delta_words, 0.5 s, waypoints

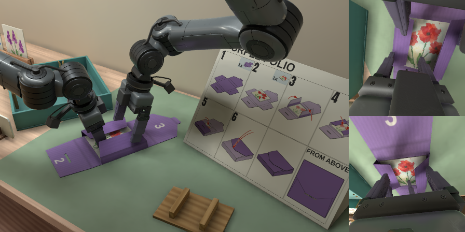R -126 566 817, -29 96 -6, 53 10 -84, 94. L -211 586 813, 8 94 32, 51 24 -83, 63. Base. Camera 1393, 0 54 84, 100 0 0

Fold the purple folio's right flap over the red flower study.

R down 5 near 2 tipaway 0 L down 8 near 2 tipaway 0 open 1 B500500500
